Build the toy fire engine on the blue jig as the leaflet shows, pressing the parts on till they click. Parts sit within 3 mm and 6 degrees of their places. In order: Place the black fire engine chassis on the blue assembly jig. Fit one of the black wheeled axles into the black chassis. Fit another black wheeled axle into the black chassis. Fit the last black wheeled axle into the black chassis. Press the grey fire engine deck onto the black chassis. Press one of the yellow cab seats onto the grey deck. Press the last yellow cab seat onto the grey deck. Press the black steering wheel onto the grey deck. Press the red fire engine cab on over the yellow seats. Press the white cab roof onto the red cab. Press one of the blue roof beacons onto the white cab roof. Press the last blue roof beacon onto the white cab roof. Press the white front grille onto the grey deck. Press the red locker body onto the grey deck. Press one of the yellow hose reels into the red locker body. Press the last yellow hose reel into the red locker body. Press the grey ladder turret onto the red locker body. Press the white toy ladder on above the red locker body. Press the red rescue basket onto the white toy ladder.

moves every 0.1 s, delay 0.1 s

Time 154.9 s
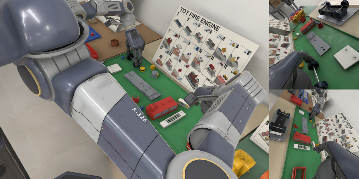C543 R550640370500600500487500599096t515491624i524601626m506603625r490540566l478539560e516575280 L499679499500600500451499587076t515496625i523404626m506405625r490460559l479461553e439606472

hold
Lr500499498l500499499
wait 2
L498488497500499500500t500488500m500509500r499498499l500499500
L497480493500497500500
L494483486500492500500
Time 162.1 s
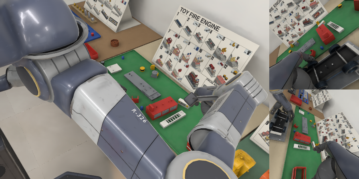C543 R550640370500600500487500599096t515491624i524601626m506603625r490540566l478539560e516575280 L479674416499600499417499444096t515509624i524397625m506398625r490459563l479461558e379631394

L503474505l500500502
L508470511t500496500i500502500m500503500
L519481523500499500500t500487500i500511500m500512500
L530495536i500511500m500512500
L535503543500499499500t500489500i500510500m500512500
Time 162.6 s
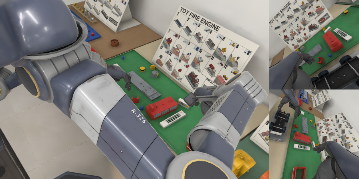C543 R550640370500600500487500599096t515491624i524601626m506603625r490540566l478539560e516575280 L485664423499600500418499443081t515501625i524405626m506405625r490460566l478461560e387636401

L535504545500498499500i500503500m500505500
L535504543t500495500i500504500m500505500
L534504542500499499500m500503500
L530505536500499499500i500503500
L524508529500499499500t500498500i500499500
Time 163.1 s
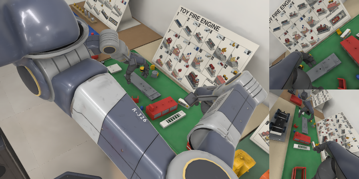C543 R550640370500600500487500599096t515491624i524601626m506603625r490540566l478539560e516575280 L506667449499600500419499441063t515492624i524413626m506414625r490460566l478461560e410638438

L514513517t500493500i500502500m500503500r500500498l501500499
L505516507t500500501m500501500r500499500
L500511501t500501500r500499500
Lm500499500r500500501
L498500500l500500501
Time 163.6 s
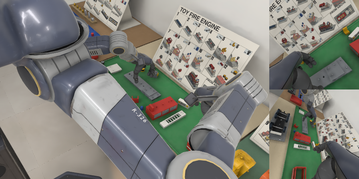C543 R550640370500600500487500599096t515491624i524601626m506603625r490540566l478539560e516575280 L511673454500600500420500441060t515490625i523415626m506416625r490459566l479461559e412637441

Lt500501500
L499500500
L499506500
L499513500
L499517500
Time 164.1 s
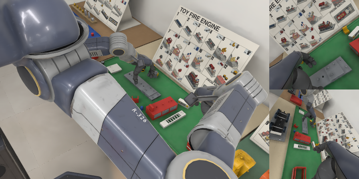C543 R550640370500600500487500599096t515491624i524601626m506603625r490540566l478539560e516575280 L511675454500600500420500441061t515491624i523415626m506415625r490460566l479461560e411637440

L499517500t500497500i500503500m500503500
L498515500t500495500i500502500r500500499l500500499
L498510500t500498500r500500499e498500501
L499505501t500494500i500503500m500503500e499499503
Lt500501500i500501500m500501500r500500501
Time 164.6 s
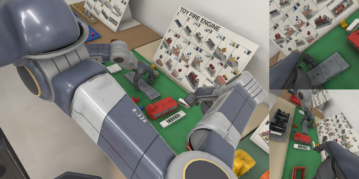C543 R550640370500600500487500599096t515491624i524601626m506603625r490540566l478539560e516575280 L511683454500600500420500441055t515488625i523417626m506419625r490460566l479461559e410637439

Lt500501500i500501500m500499500r500500501l500500501
Lt500498500i500503500m500503500
Lt500496500i500505500m500505500
hold
Lt500501500i500505500m500501500
Lt500495499i500502499m500502499r500500499l501500499
Lt501492499i500502499m500503499r500500498l501500498
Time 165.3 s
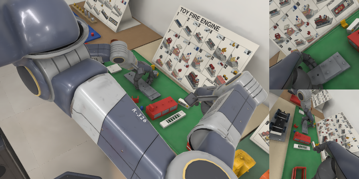C543 R550640370500600500487500599096t515491624i524601626m506603625r490540566l478539560e516575280 L511683454500600500420500441049t515487625i524423626m506422625r490460566l478461560e410637439

Lt501490499m500504499r500500497
Li500503500l500500498
L499499500r500499498
L499499500i500504500m500504499l500500499
Lt500494500i500504500m500504500
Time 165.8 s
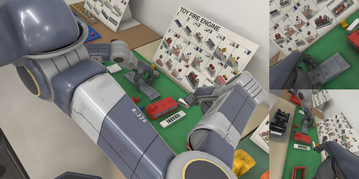C543 R550640370500600500487500599096t515491624i524601626m506603625r490540566l478539560e516575280 L511682454500600500420500441040t515480624i524425625m506425625r490459563l479461557e410637440

L498500500t500494500i500504500m500504500r500500499
Li500504500m500504500l500499499
Lt500493499m500505499r500500498
Lt500492498i499503499l500499498
L498500500t500491498i499503499m500506498
L498494500t500490498i499504499r500499499
L498486500t501488497m500507498r500499499
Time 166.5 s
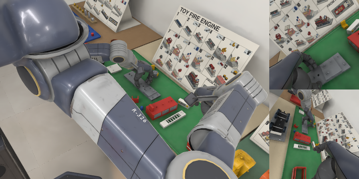C543 R550640370500600500487500599096t515491624i524601626m506603625r490540566l478539560e516575280 L510681454500600500420500441037t515479624i523428625m507426625r490459561l478460555e410637439

L498474498t501487497i500505499r500499498l501500499
L495466493t501486497m499508498
L486467479t502485497i500506499m499509498l500500499
L477475463500501500500t502484496l500500499
L472484453t502483496i499507499m500510497r499500499
